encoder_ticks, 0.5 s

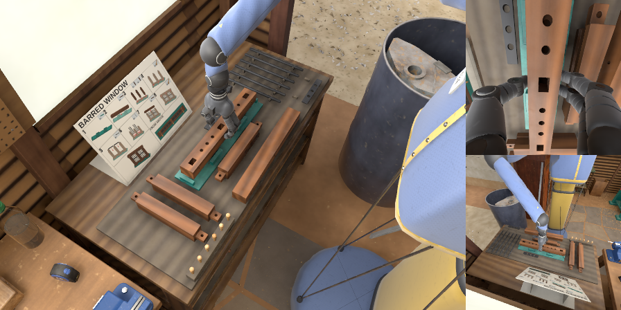R joints 82 30 -122 89 -54 -4 -23, 746 -187 98, -3 2 -100, -99 14 3, 49, tips 0 -36 176, 15 36 178, -15 36 178. Torso joints 932. Base. Camera 345 604 1239, 22 -51 -83, -91 -41 0
2986,2385,662,3058,1433,1998,1789,49,0,-36,176,15,36,178,-15,36,178,932,0,0,2048

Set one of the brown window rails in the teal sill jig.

2984,2384,662,3055,1434,1998,1787,35,0,-10,168,15,15,173,-15,15,173,932,0,0,2048
